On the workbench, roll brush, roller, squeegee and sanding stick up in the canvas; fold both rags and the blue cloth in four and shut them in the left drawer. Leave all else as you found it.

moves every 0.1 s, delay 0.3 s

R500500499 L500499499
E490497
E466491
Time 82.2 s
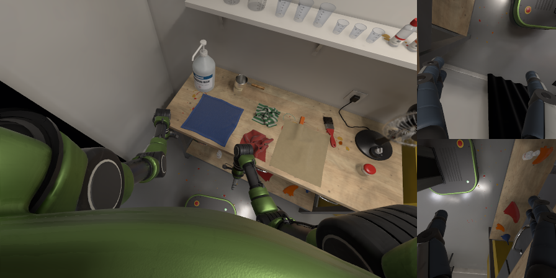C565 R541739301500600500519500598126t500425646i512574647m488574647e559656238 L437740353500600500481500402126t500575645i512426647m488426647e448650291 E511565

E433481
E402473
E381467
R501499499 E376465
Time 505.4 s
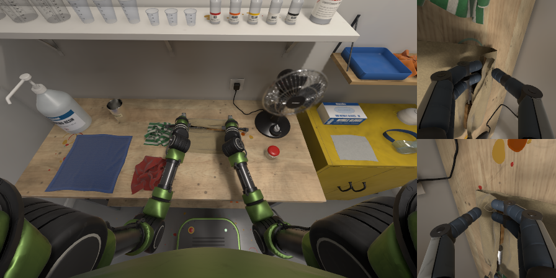C558 R531681384503573568497568427021t500480645i512519646m488518646e555658251 L469680388498574568498432574021t500520645i512482646m488482646e449658253 E500558

R500498499m500499500
L500498499
R500498498 L500498499499499500500
hold
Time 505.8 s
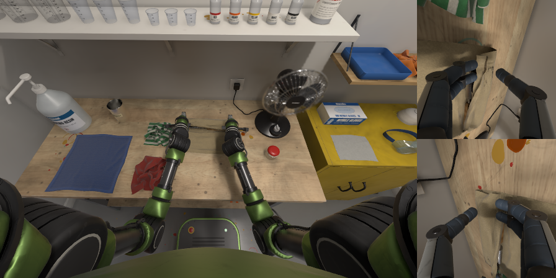C558 R531681384503574567497567426028t500477645i512522647m488522647e555658252 L469679388498574567498433574029t500524645i512478647m488478646e449658253 E500558

L500498499
L500499499500500500500
hold
hold
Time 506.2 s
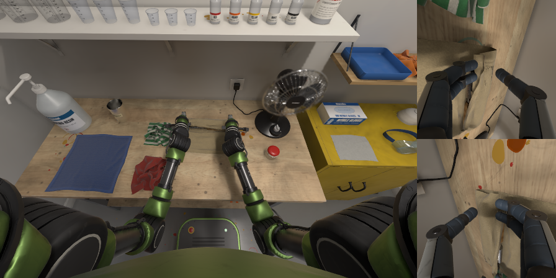C558 R531680384503574567497567426028t500477645i512522647m488522647e555658251 L469679388498574567498433574029t500524645i512478646m488478646e449658254 E500558

hold
R501499499
hold
hold
R500499499
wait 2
R500498499498500500500t500499500i500501500m500501500 L499500501497500500500t500501500i500499500m500499500
R499497498497500500500 L497500503494499500500
R500495496496501500500 L495500506489499499500
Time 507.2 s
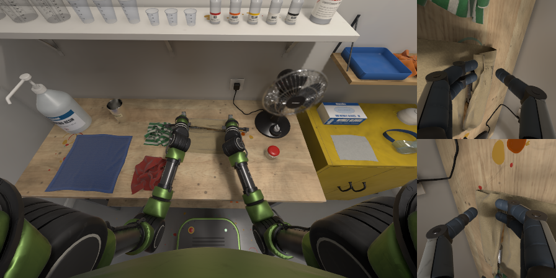C558 R531680384503574567497567426028t500477645i512522647m488522647e555658251 L469679388498574567498433574029t500524645i512478646m488478646e449658254 E500558

R500494495495501500500 L495500508486499499500
R500494493494500500500 L496500508484499499500
R499495492493500500500 L497501507484499499500
R499496491493500500500 L497501505483499499500
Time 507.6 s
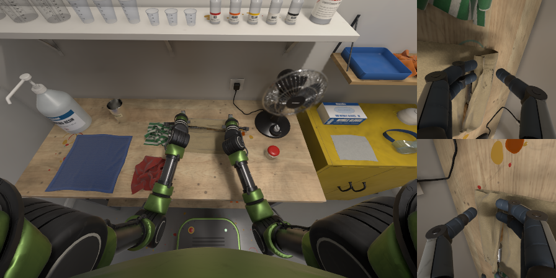C558 R531679383503576565497565424030t500476645i512523647m488523647e555658252 L468679389497580560497440580030t500524645i512477647m488477646e450657257 E500558

R499497491493500501500 L498502504483499499500
R499498490492500501500 L499502503483499499500
R498499488490500501500 L499503502484499499500
R498499486489501500500 L499503501486500500500
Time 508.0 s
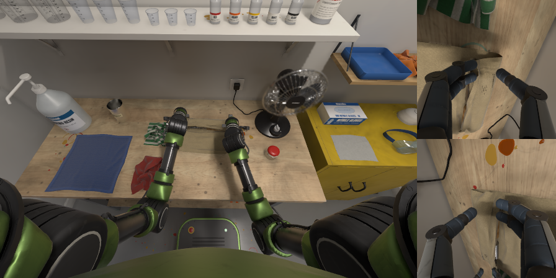C558 R531678381503581558496558419030t500476645i512523647m488523647e555658253 L467680391498590543495457590031t500524645i512477647m488477646e452655267 E500558

R497499484489501500500 L499504499488500500500
R497499484490500500500 L500504497490500500500
R497498484490500501500 L500504496491500499500
R497499484491500501500 L500503494493500499500
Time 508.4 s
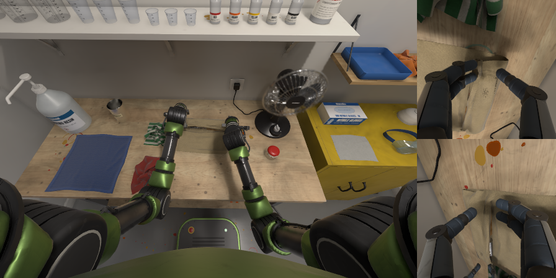C558 R530678376503588548495548413030t500476645i512523647m488523647e554658254 L467682392498597525494475597031t500524645i512477647m488477646e453652277 E500558

R497499483491501501500 L500502492495500499500
R497499484491501500500 L500501490496500500500
R496499484490500500500 L500500487497500500500
R496500485491500501500 L500500485498500500500
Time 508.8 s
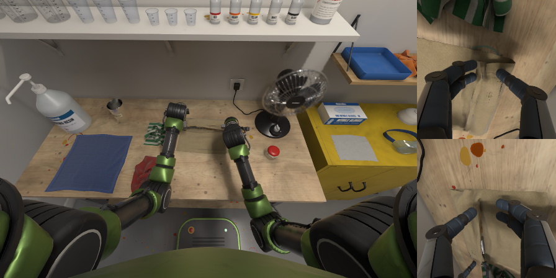C558 R529678371502592539495539408030t500476645i512523647m488523647e554658255 L467683390499599516494484599031t500524645i512477647m488477646e454651281 E500558

R497500486491500501500 L500500483498500500500
R498500486492501501500 L500500482498500500500
R498501486492501500500 L500500482497500500500
R498503486492501500500 L500502483
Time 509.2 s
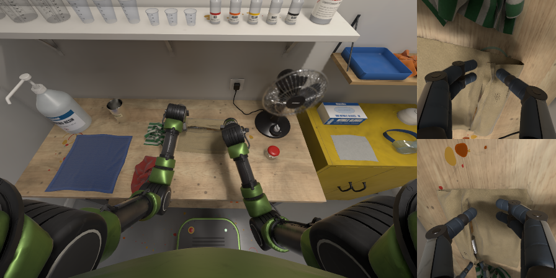C558 R528678365502596527494527404030t500476645i512523647m488523647e554657256 L467684386499599512494488599031t500524645i512477647m488477646e453651280 E500558

R497504486492500500500 L500504484498500500500
R497505486492500501500 L500505484
R497505486492500501500 L500506484499500500500
R498506486492501501500 L500506484499500500500
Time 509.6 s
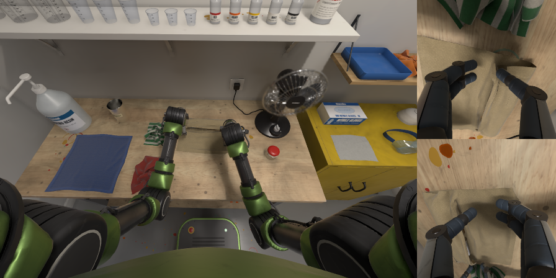C558 R527679360501598518493518402030t500476645i512523647m488523647e553657257 L466685380499600509494491599031t500524645i512477647m488477646e453653276 E500558

R498507486492501500500 L500504484499500500500
R498507488493501500500 L500503485498500500500
R498506490494500500500 L499501487
R498504492496500501500 L499500490
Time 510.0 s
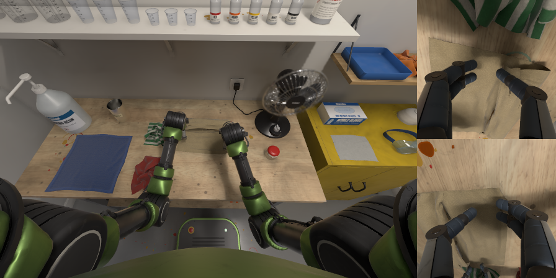C558 R526681355500600508493508401030t500476645i512523647m488523647e553657258 L467687375499600508494492600031t500524645i512477647m488477646e452654271 E500558

R499503494497500501500 L499500491499500500500
hold
R500501497499500500500
hold
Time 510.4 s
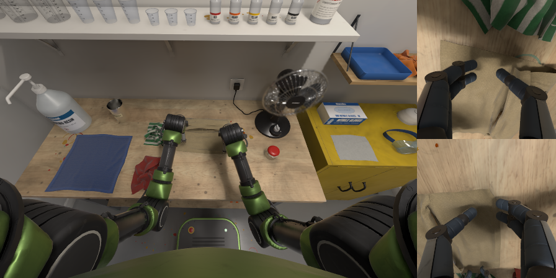C558 R525684352500600501492501400030t500476645i512523647m488523647e553657258 L466687371499600506494494600031t500524645i512477647m488477646e452655268 E500558

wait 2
R499500500i500499500m500499500 L500499496t500499500
R499501501t500504499i500497499m500497499 L499499493499500500500t500495499i500504499m500503499
R498502502t500501500i500499500m500499500 L498498489499501500500t500499500i500501500m500500501
R497503503t500504499i500496499m500496499 L497498487498501500500t500495498i500505499m500504499
